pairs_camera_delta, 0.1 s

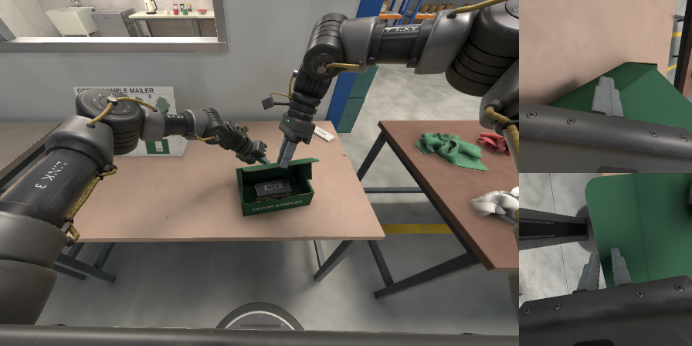R 64 -32 507, -28 87 41, -18 -46 87, 19. L 28 -43 751, 62 39 68, 77 -14 -62, 0. Base. Head 1 48. Camera 607, 0 -67 -74

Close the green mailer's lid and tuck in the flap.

R: position x=+0 y=+1 z=+7 rotation rx=+0.5 ry=+0.3 rz=+0.3 grip=-1 | L: position x=+2 y=+2 z=-1 rotation rx=+0.0 ry=+0.3 rz=+0.3 | base forward=+0 left=+0 turn_left=+0.0
